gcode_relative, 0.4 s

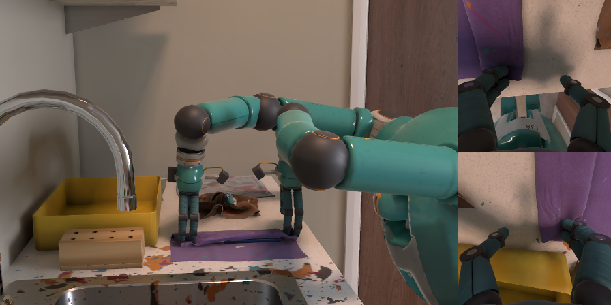R 602 -31 30, 6 -18 -98, 3 98 -17, 84, tips 0 -51 146, 12 50 147, -12 50 147. L 376 -41 30, 0 -18 -98, -4 -98 18, 84, tips 0 51 146, 12 -50 147, -12 -50 147. Base. Camera 637 1159 412, -11 -98 -18, -99 11 -1

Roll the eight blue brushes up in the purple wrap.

T1 G91 G1 X0.5 Y14.1 Z-1.7 A0.0 B0.0 C0.0 S85.0
T2 G91 G1 X1.0 Y15.1 Z-1.4 A0.1 B0.5 C0.0 S85.0
